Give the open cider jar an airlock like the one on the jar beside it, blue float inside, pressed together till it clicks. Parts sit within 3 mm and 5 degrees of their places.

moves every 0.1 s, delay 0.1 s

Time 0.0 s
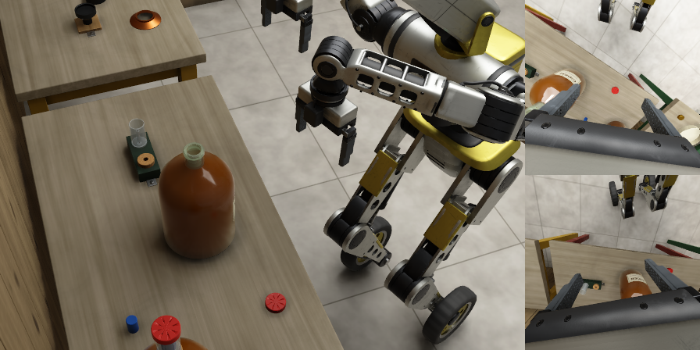C548 R514743569500600500567500425110e527704638 L533751494500600500566500425110e601708473

hold
B504500496
B514500485
B527499470
R498501500 B540498456
L498501500 B550498444
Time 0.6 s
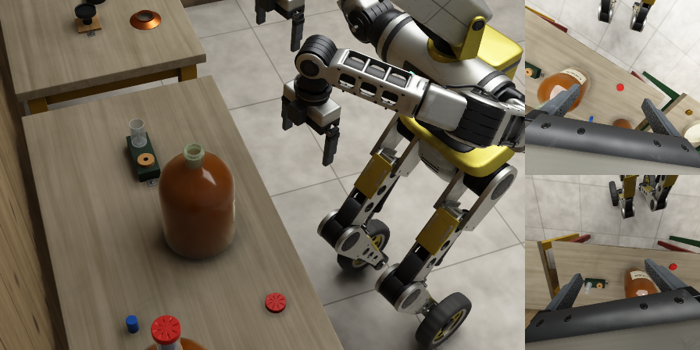C548 R509743570500600500562500421110e526704639 L522750494500600500561500421110e592708470

L498501501 B557497437
B560496433
B560496433
B557497436
B551497443
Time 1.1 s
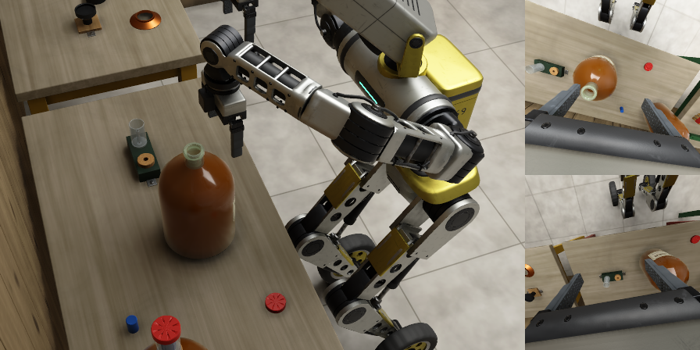C548 R486744578500600500541500409110e520704640 L481751501500600500540500408110e544708461

B541498453
L501499500 B530499466
B517499480
hold
R501499500 L502499500
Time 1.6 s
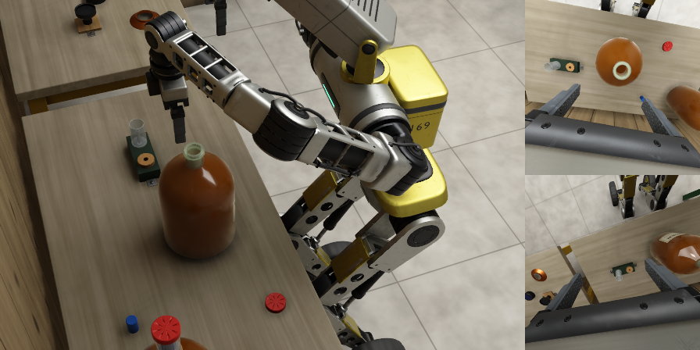C548 R475744585500600500528500404110e517704642 L459751509500600500527500404110e512708461

R501499499
hold
L499501500
hold
hold
R501505508500502500460 L498507493500499500460
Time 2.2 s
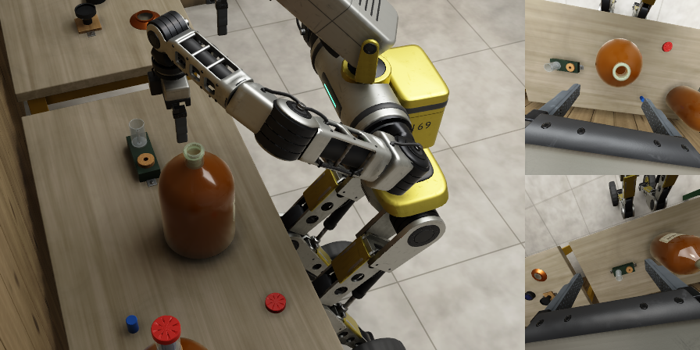C548 R476743585500600500528500404110e517704642 L460751509500600500528500404110e513708461

R503511519500505500460 L495515485500497500460
R504518530500509500462 L491523477500495500462
R505522538500511500500 L489529471500494500500
R506525543500512500500e512547529 L488533467500493500500
R506525543500512500500e509556526 L488533467500493500500
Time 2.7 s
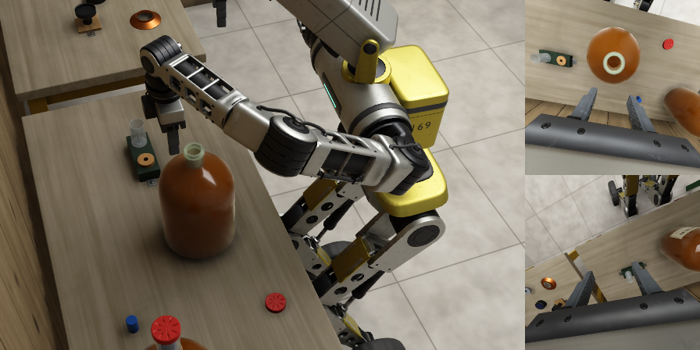C548 R477751597500600499516500401066e519716652 L456760500500600500534500406054e512712454

R505519533501509500500e499553517 L491526474500495500500
R502513522501506500500e500533508 L493517483500497500500
R502510517501505499500e510513505 L495513487500497500500
R503510516501505499500e519500504 L496512487
R503510517501505500500 L496513487499498500500
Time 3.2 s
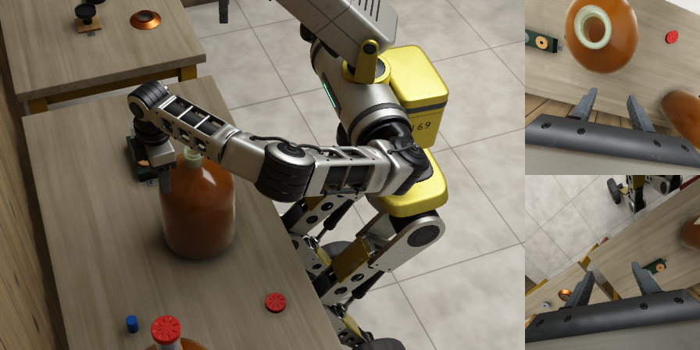C548 R479760613500600499501499400066e523738661 L452773487500600500542500409054e512719447

R501517520500506500500e537482500 L494518482500496500500
R498528526500510500500e540479497 L490527473500494500500
R490534516501512500500e517487497 L487534466500493500500
R481535493500513500500e483504500 L487536465500493500500
R474532474500513500500e458522503 L486536464500493500500
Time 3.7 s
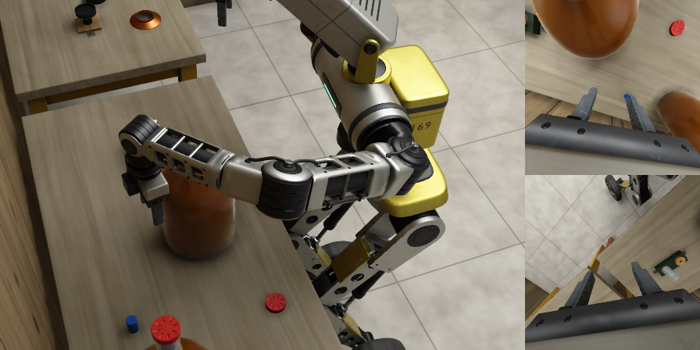C548 R478772623500600500485500401066e538731661 L448786474500600500550500413054e512726442

R473527464500513500500e442542500 L487535465500493501500
R473524462500512500500e436560493 L488535465499493501500
R473522463500512501500e438565482 L488534465499493500500
R474522462500513501500e446553473 L487534467500493500500
R474522460500513500500e454533471 L488534468500494500500
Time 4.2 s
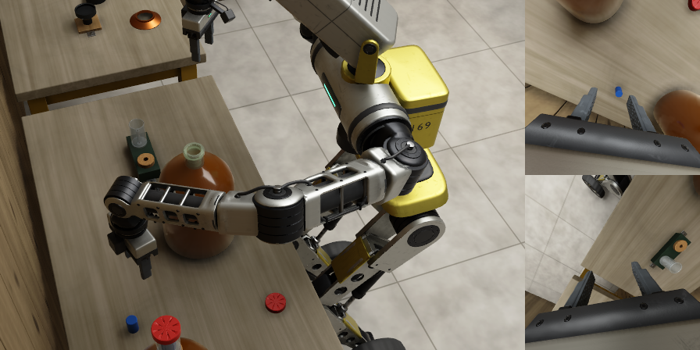C548 R463787605500600500462500408066e508755657 L441805455500600500561500421054e510738439

R473523460500513500500e461516472 L490533473500495501500
R473523461500512500500e466509473 L493531482
R474523461499512501500e470503473 L496525490
R473523461499513501500e472503472 L499518496
R473523461500513500500e473508468 L500510499
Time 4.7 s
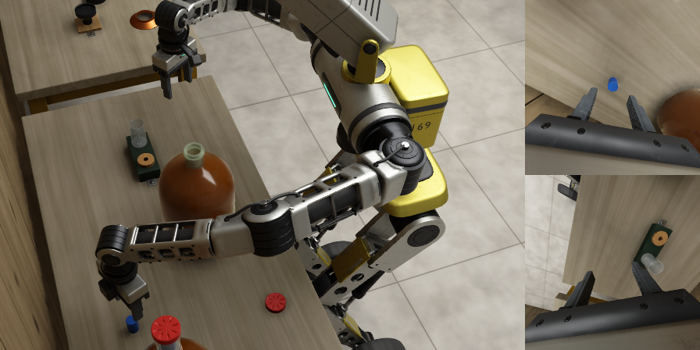C548 R449800583500600500441500420066e487766641 L437822442500600501567500426054e507750442

R473523461500513500500 L500504500
R473523462499512501500
R474523463499512501500 L500500501
R478524469499509500500
R485526479499504500500
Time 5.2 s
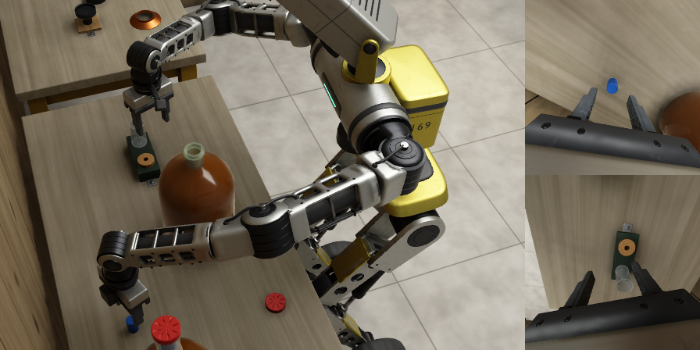C548 R435812562500600501423500436066e474771621 L436825442500600500567500426054e506752442

R492525489
R497519495
R499511499
R500505500
hold
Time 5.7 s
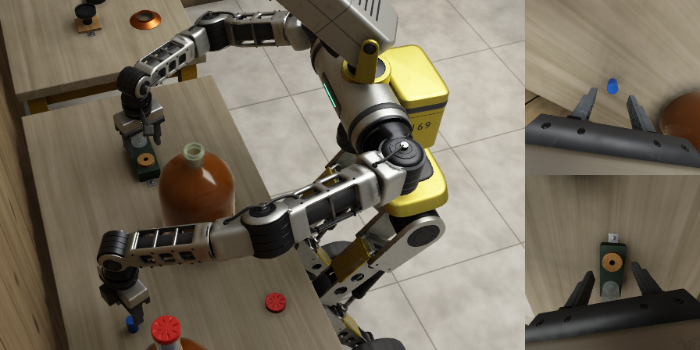C548 R430823556500600500421500439066e472775614 L436825442500600500567500426054e506752442

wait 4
R500501500
hold
hold
hold
R500507500
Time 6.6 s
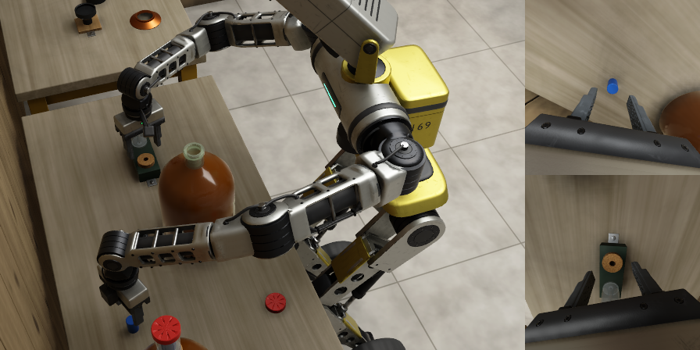C548 R430824556500600500421500439066e472776614 L436825442500600500567500426054e506752442

R500514500
R500518499
R501518499
R501515500
R500509500
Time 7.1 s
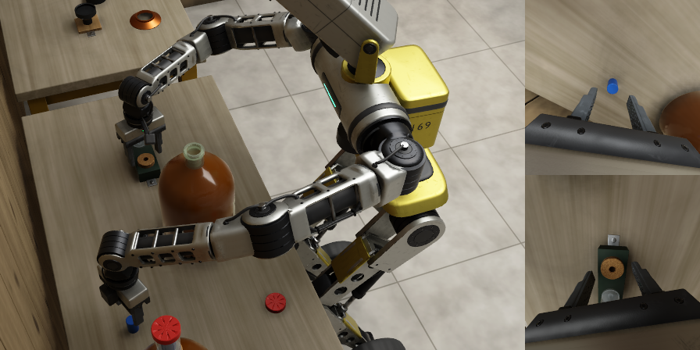C548 R431831555500600500421500439066e473778614 L436825442500600500567500426054e506752442

R500504499
hold
hold
R500500501500500500465
hold
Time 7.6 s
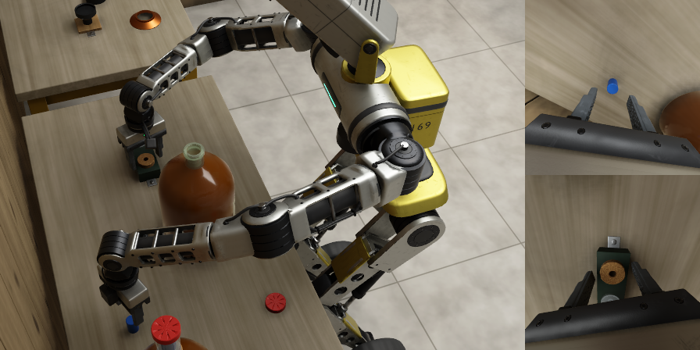C548 R431833555500600500421500439066e474779613 L436825442500600500567500426054e506752442

hold
hold
hold
hold
R500490500
R500477500
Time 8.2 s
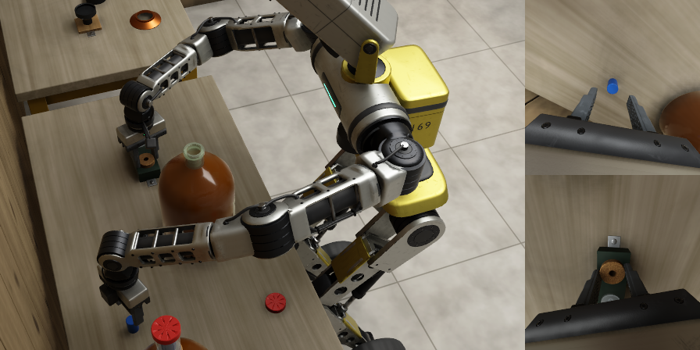C548 R431833556500600500421500439041e474779614 L436825442500600500567500426054e506752442

R500462499
R501453497
R506450490500499500500
R512451483500497500500e490474492
R515451479501496500500e489464491
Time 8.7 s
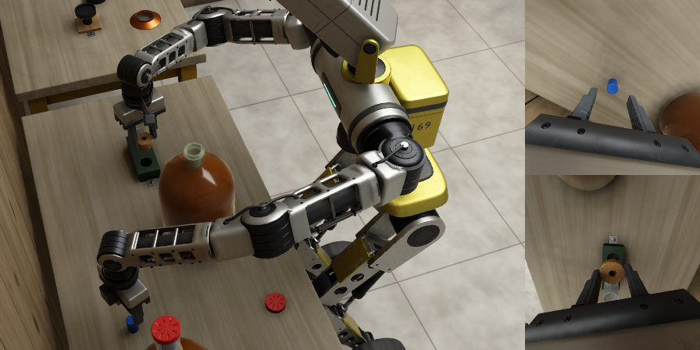C548 R433810552500600499421499438041e471771613 L436825442500600500567500426054e506752442

R516452478501496500500e489458488
R516452478500497499500e492455489
R515452478499497499500e495454486
R515452478500496500500e499453486
R516453477500496500500e502451483
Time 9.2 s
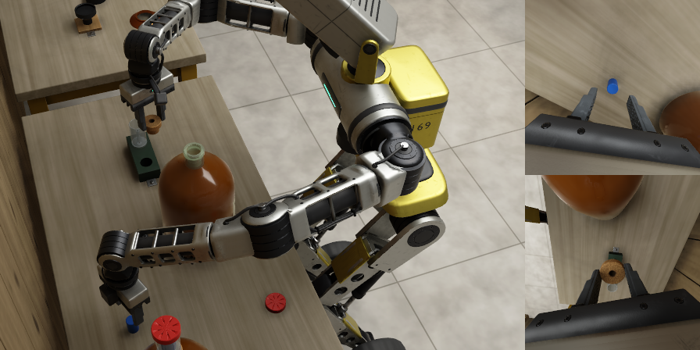C548 R441783541500600500426500433041e466749607 L436825442500600500567500426054e506752442

R518456474500496500500e504455478
R521460470500496500500e506460475
R524468465500496500500e507467471
R526476463499496500500e506477469
R524486466499497500500
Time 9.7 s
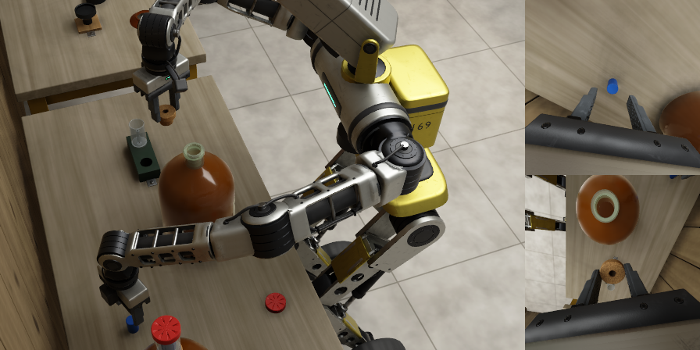C548 R453762524500600501431500427041e469725594 L437825442500600500567500426054e506752442

R520492471500498500500
R514497479500498499500
R509499487
R504500494
hold
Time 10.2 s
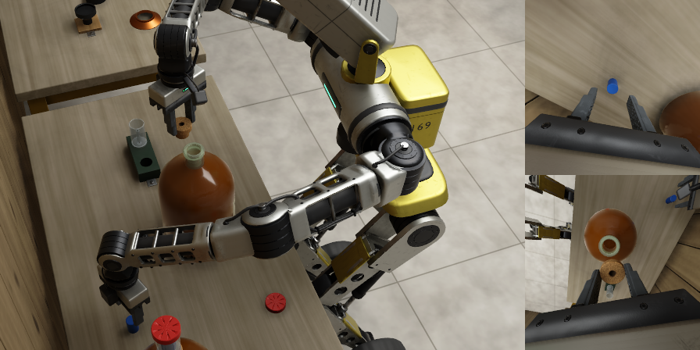C548 R462759512500600500434500425041e470721582 L436825442500600500567500426054e506752442

hold
hold
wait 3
R507501494
R513503488
R514504487
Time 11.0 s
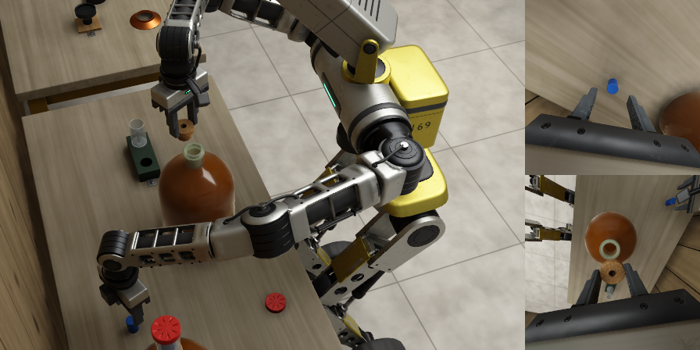C548 R464759511500600500434500425041e471721581 L436825442500600500567500426054e506752442

R510506491
R506509495
R502510498500499500500
R500508500500495500500
R500505500500490500500
